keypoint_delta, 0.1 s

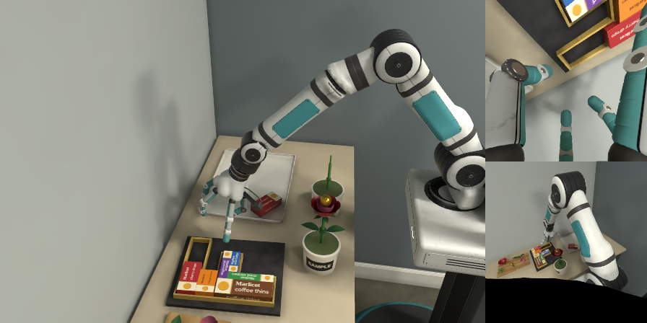R -101 852 980, -45 89 4, -89 -45 5, 69, tips 0 -43 147, 112 -36 130, 25 35 146, -25 34 147, -113 -37 129. Base. Camera 1001, -2 57 82, 100 3 0

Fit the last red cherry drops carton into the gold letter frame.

R530492532496502495494494522t500500500i500500500m500500500r500500500l500500500 B500500500
